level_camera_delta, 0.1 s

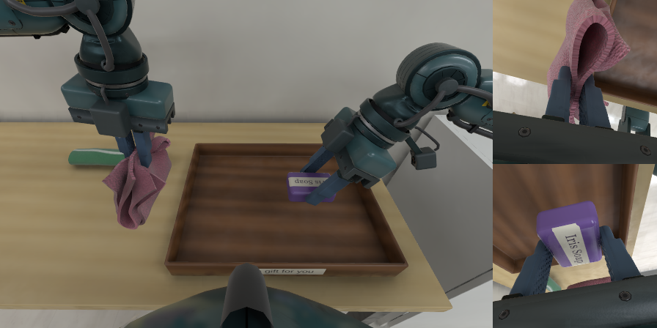R 109 292 249, -47 88 0, -2 -1 -100, 50. L -166 239 256, -15 99 1, 99 15 -3, 10. Base. Head 0 45. Camera 445, 0 70 71, 100 0 0

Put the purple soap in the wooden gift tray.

R500500500500500500494 L500500500500500500495 B500481501 E501500
